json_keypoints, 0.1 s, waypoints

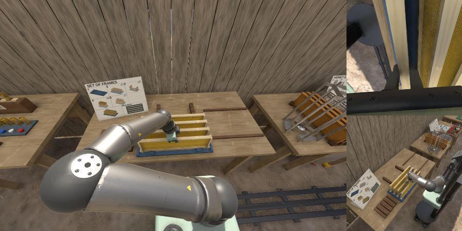R 350 105 131, 0 -30 -96, 100 0 0, 18. Base. Camera 9 145 762, 64 -4 -77, -6 -100 0
{"arm": {"points": [349.6, 140.7, 246.1, 330.6, 105.3, 131.4, 368.9, 105.2, 131.5]}, "base": [0.0, 0.0, 0.000]}

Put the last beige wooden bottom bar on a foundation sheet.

{"arm": {"points": [349.4, 140.3, 246.1, 324.1, 105.2, 131.3, 375.4, 105.5, 131.4]}, "base": [0.0, -0.1, 0.000]}
